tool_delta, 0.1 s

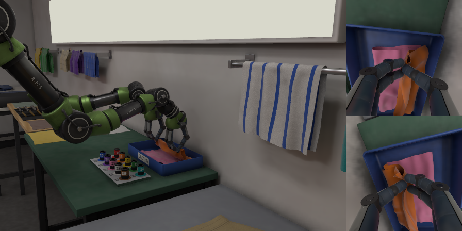R 24 408 1259, 10 99 5, -90 11 -43, 0, tips 0 -4 142, 12 9 145, -12 12 145. L -76 409 1413, 9 99 6, 84 -10 53, 0, tips 0 5 143, 12 -8 145, -12 -7 145. Base. Camera 487, 0 21 98, 100 0 0

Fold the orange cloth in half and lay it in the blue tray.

R501513512497500500500t500505497i500492497m500497499 L500488512503500500500t500494497i500505498m500505498 B500500500
